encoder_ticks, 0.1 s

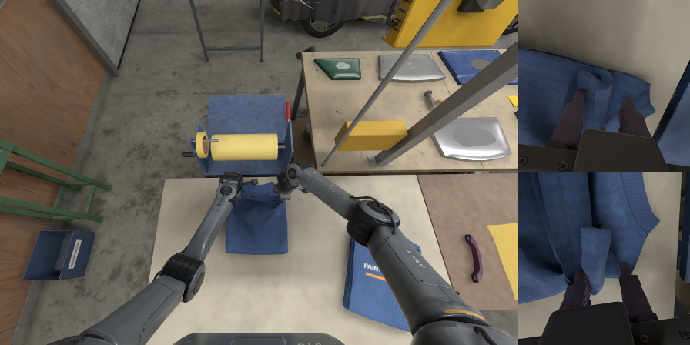R joints 43 10 -79 44 -51 -30 17, 473 -111 37, 4 0 -100, 100 1 4, 36. L joints 15 -7 -16 54 8 -68 101, 474 103 35, 4 0 -100, 100 3 4, 41. Torso joints 693. Base. Head 0 69. Camera 216 0 980, 36 0 -93, 0 -100 0
2543,2167,1146,2550,1464,1702,2244,36,2214,1968,1865,2660,2140,1279,3199,41,693,0,0,2048,2048,2831

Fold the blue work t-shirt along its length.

2547,2162,1148,2541,1461,1704,2241,45,2220,1967,1867,2656,2140,1276,3198,46,693,0,0,2048,2047,2831
